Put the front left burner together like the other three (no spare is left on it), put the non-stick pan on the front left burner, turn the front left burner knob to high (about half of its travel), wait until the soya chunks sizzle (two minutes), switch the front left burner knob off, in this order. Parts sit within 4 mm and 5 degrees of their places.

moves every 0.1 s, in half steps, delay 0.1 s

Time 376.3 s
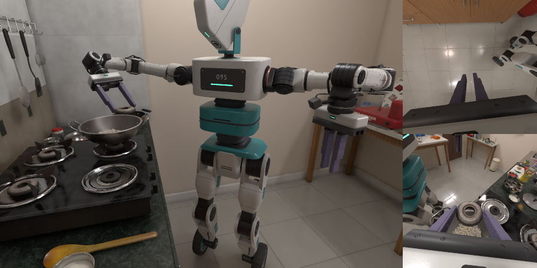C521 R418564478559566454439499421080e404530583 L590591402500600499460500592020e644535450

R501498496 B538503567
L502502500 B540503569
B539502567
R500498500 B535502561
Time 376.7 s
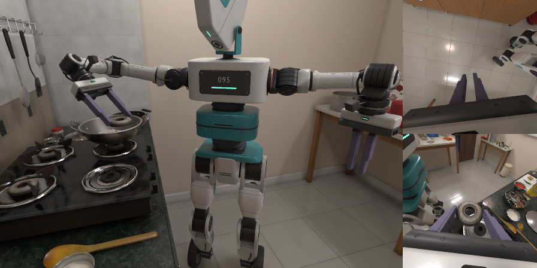C521 R426564440567567467456500410080e392529542 L609591400500600500443500582020e653535459

B529502552
L500498502 B521501538
L500498500 B512500522
R497498505 L496498501
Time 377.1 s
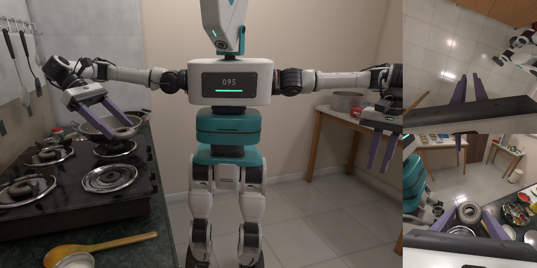C521 R436564415571567477469500405080e387529507 L623591401500600500432500573020e658535467

hold
hold
hold
hold
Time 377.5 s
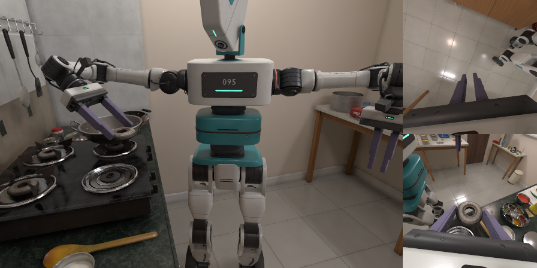C521 R436564415571567477469499405080e387530505 L623591402500600500431500573020e658535467

hold
hold
R476500516502494500500
R454508529504488501500
R448540534502484502500e496548499
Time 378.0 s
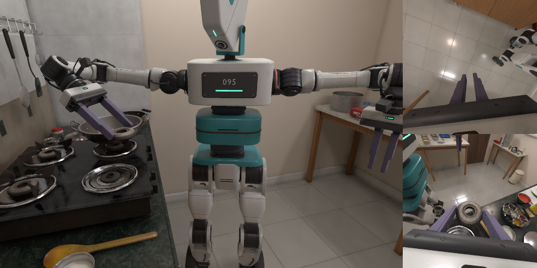C521 R434564416571567478471500404080e387530505 L623591402500600500431500573020e658535467

R454574531500484502500e497588496
R460592528500486500500
R462598528502486500500
R464598527502486500500
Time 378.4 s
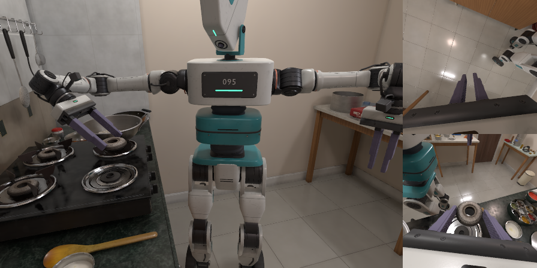C521 R425574422572567486480500402080e386546504 L623591401500600500431500573020e658535467

R465592525500488502500
R473574520500490502500
R480552515500494500500
R489526508
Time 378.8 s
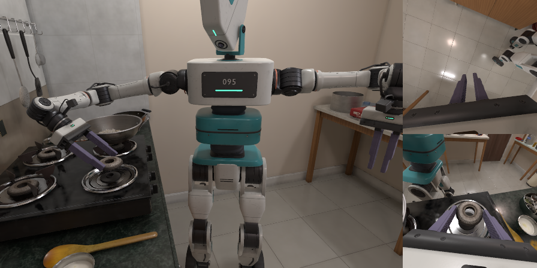C521 R417595427574567493489501401080e387554504 L623591402500600500431500573020e658535467

R496508503500498500500
R500500500
hold
R500500500
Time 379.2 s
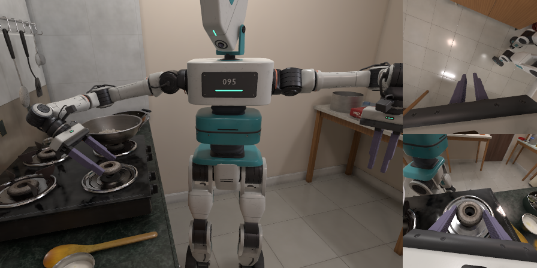C521 R415600429574567495492501400080e388556504 L623591402500600500431500573020e658535467

R500510500
R500520498
R502524498498500500500
R502520498
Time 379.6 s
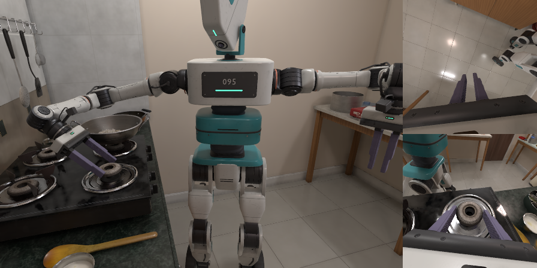C521 R415602428574567495492501400080e388557503 L623591402500600500431500573020e658535467

R500516500
R498512498
R498508498
R500502500
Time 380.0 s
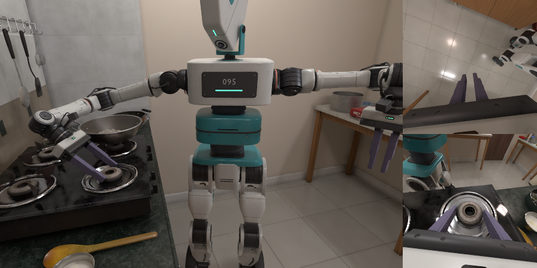C521 R415606428574568494492500400080e388559504 L623591402500600500431500573020e658535467

hold
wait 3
R500500500500500500518
hold
hold
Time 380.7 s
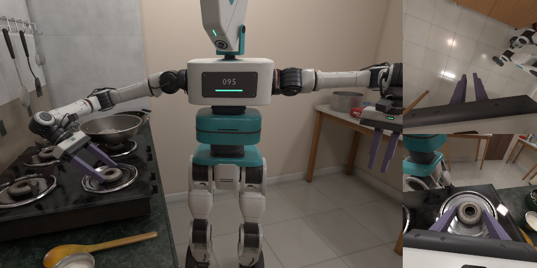C521 R415607428573568494492500400080e389559503 L623591402500600500431500573020e658535467

hold
hold
hold
R494494501
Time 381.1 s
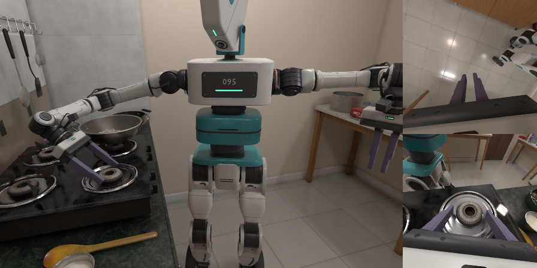C521 R415607428574568494492500400098e389559503 L623591402500600500431500573020e658535467

R480482503
R468470503
R460462504
R466470503
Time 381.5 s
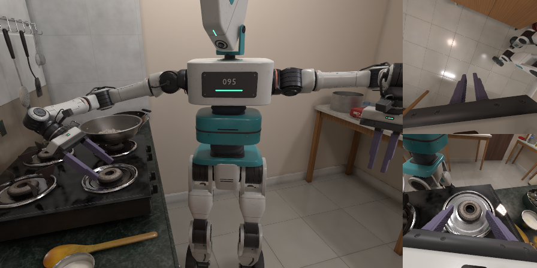C521 R410602429574567494492500400098e388558503 L623591402500600500431500573020e658535467

R484486500
R498498500
hold
hold
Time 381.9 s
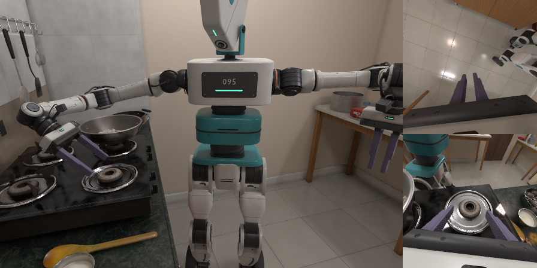C521 R407599429574567494492500400098e388557501 L623591402500600500431500573020e658535467

R494472503501500506500
R489444508502500512500
R486420512502500516500
R484408514502502516500e492426511
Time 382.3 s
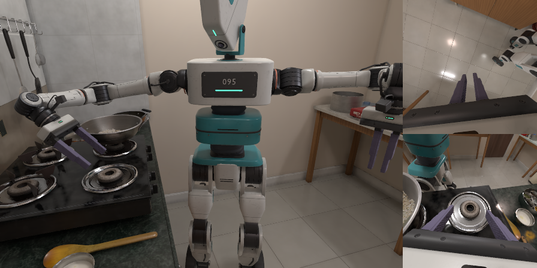C521 R405591430569572495492501400098e387552502 L623591402500600500431500573020e658535467

R484410512500502516500e496396517
R485418510500500514500e504400514
R480432515502500514500e508432511
R462460532502500516500e507454517
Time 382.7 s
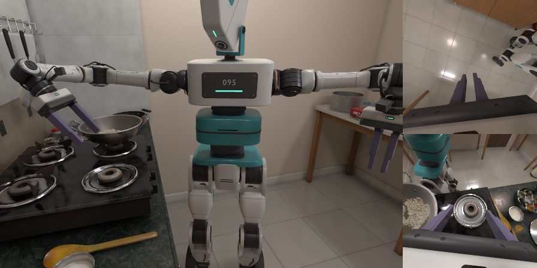C521 R401572433560580495491500400098e387533505 L623591402500600500431500573020e658535467

R444478546501500520500e510446531
R442492549501500518500e515446536
R453498541502500514500e512464525
R471502524501500510500e506484513
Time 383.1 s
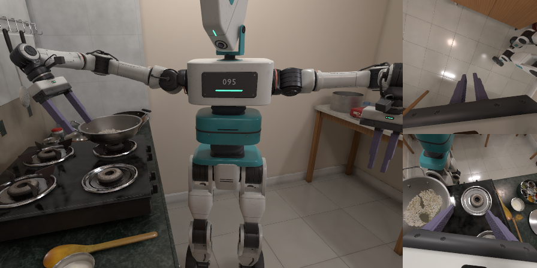C521 R391568442549587495491500400098e389522511 L623591402500600500431500573020e658535467

R487502510
hold
hold
hold
B493500496
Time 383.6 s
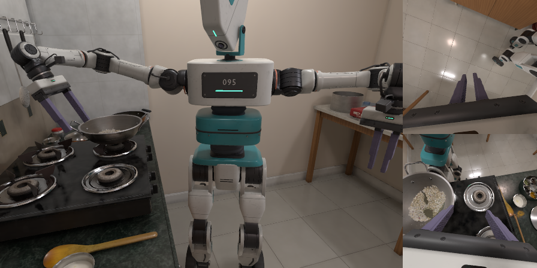C521 R388568444547588496491500400098e390520513 L623591402500600500431500573020e658535467

B479500489
B464501480
B452501474
R501498504500500500500 B447501472
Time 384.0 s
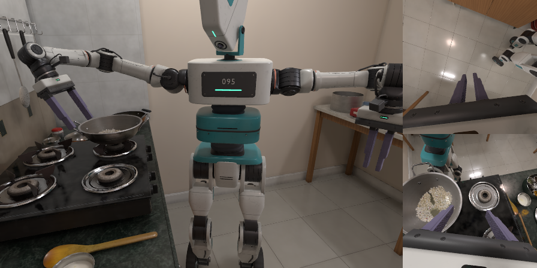C521 R387568456547588495488501401098e391520525 L621591406500600500434500575020e658535471

L500500500 B449501473
R500500500 B457501476
B470501483
B486501491
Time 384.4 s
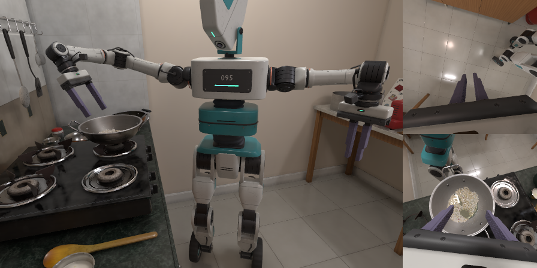C521 R387568490546588491480500402098e397520557 L616591421500600500440500580020e658535481

R501502494 B498500491
B502500479
R498502500 L498500498 B501500461
B500500446
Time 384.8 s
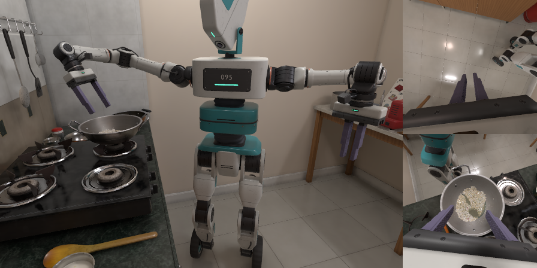C521 R386568498545588489476501403098e399520567 L612591420500600500443500582020e657535480

R499500504 L498498502 B500500438
L498500498 B500500437
R500500500 B499500442
B499500453
